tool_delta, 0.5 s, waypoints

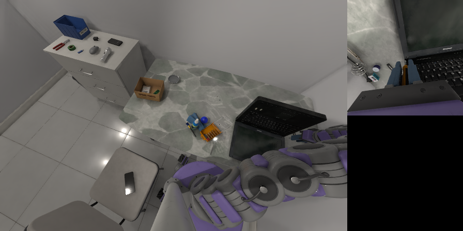R 743 694 188, 8 98 20, -93 1 36, 19. Base. Camera 796, 0 89 45, 100 0 0

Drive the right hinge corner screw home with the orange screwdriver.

R499502522500501501481 B500500500
